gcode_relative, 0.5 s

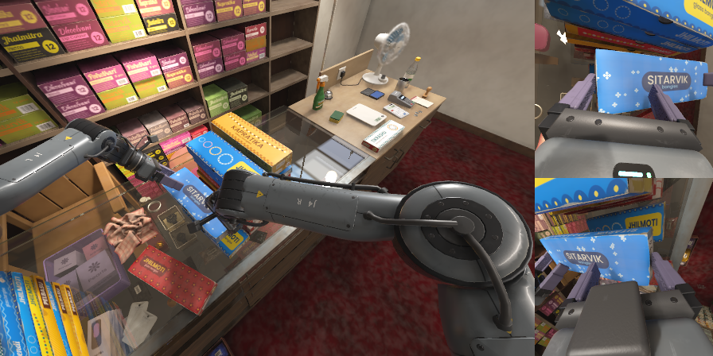R 511 205 238, 25 38 -89, -48 -75 -45, 94. L 628 415 233, 19 -56 -81, -66 -69 32, 94. Base. Camera 235 13 794, 63 11 -77, 17 -99 0

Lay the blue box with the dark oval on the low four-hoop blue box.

T1 G91 G1 X11.1 Y-7.5 Z-109.6 A0.2 B0.2 C0.5 S94.0
T2 G91 G1 X10.3 Y-5.6 Z-109.4 A0.4 B-0.1 C0.4 S94.0
